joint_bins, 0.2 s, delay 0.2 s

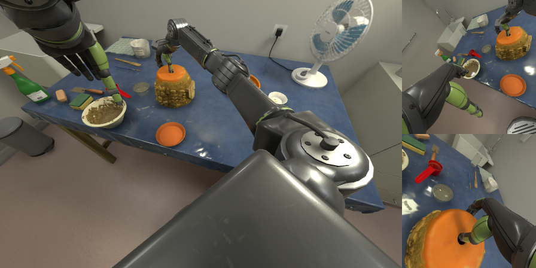R joints 78 26 -48 36 60 -62 -10, 731 -313 947, 4 1 -100, 98 20 4, 55, tips 17 12 125, 23 81 125, 6 82 125, -10 43 56, -22 42 51. L joints 120 12 -84 102 84 -96 89, 422 -43 1149, 0 0 -100, -100 0 0, 96, tips 15 12 123, 21 -106 124, 4 -106 125, -13 -107 122, -28 -104 102. Torso joints 389. Camera 84 -46 1346, 45 -34 -83, -60 -80 0

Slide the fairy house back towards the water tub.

126 128 128 129 127 130 129 107 128 125 129 128 129 128 128 129 128 128 128 128 128 128 128 128 128 128 128 128 128 128 255 128 128 128 128 128 128 128 128 128 128 128 128 128 128 128 128
